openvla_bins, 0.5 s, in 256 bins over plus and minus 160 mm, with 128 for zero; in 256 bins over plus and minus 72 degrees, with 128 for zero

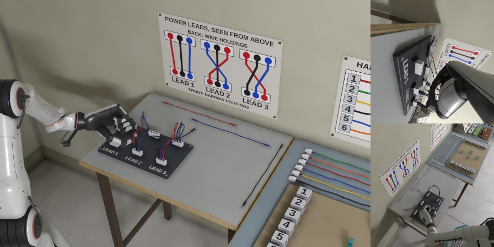R -180 58 1774, 83 54 -13, 48 -58 66, 0, tips 25 54 155, 27 74 157, 9 64 89, -14 61 79, -31 59 72. Base. Camera 2030, -6 -77 -64

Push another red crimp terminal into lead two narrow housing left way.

130 135 129 127 130 125 0 128 128 128 128 128 128 128 128 128 128 128 128 128 128 128 128 128 128
